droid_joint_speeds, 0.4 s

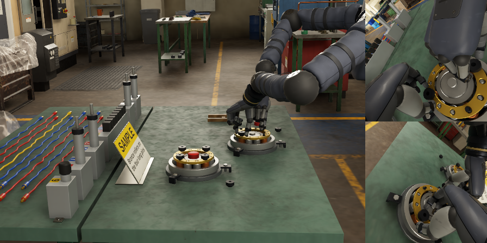R joints 89 22 -122 100 96 -22 -19, 437 24 923, 0 0 -100, 3 100 0, 17, tips 15 24 125, 15 70 126, 7 43 74, -10 40 66, -21 39 59. L joints 54 47 -79 112 38 -54 41, 497 119 923, 0 1 -100, -85 52 0, 18, tips 15 -24 125, 15 -70 126, 6 -43 74, -10 -40 66, -21 -39 60. Torso joints 798. Base. Camera 148 1788 1435, 31 -91 -27, -95 -32 -3

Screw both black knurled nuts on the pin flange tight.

[0.00, 0.00, 0.00, 0.00, 0.00, 0.00, 0.00, 0.82, 0.000, 0.000, 0.000, 0.000, 0.000, 0.000, 0.000, 0.000, 0.000, 0.000, 0.000, 0.000, 0.000, 0.000, 0.000, 0.00, -0.01, 0.00, 0.00, -0.01, -0.01, 0.01, 0.82, 0.000, 0.000, 0.000, 0.000, 0.000, 0.000, 0.000, 0.000, 0.000, 0.000, 0.000, 0.000, 0.000, 0.000, 0.000, 0.000, 0.000, 0.000, 0.000]
